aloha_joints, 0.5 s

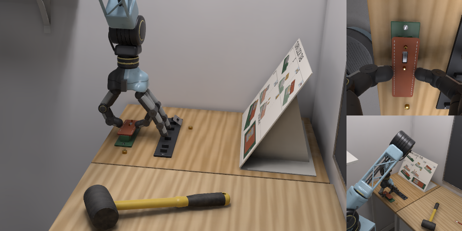R joints 25 48 48 118 119 -41 -97, 621 126 30, 3 -1 -100, 94 -33 3, 34, tips 0 -30 158, 30 105 171, 0 27 160, -30 105 171. Torso joints 591. Camera 405 -1407 604, 21 92 -33, 98 -20 4
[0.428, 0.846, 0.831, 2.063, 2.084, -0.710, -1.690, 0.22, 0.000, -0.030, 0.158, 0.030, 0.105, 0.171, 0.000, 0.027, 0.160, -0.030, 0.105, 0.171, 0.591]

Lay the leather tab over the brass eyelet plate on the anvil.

[0.429, 0.843, 0.832, 2.065, 2.083, -0.710, -1.689, 0.24, 0.000, -0.031, 0.158, 0.030, 0.106, 0.171, 0.000, 0.029, 0.160, -0.030, 0.106, 0.171, 0.591]
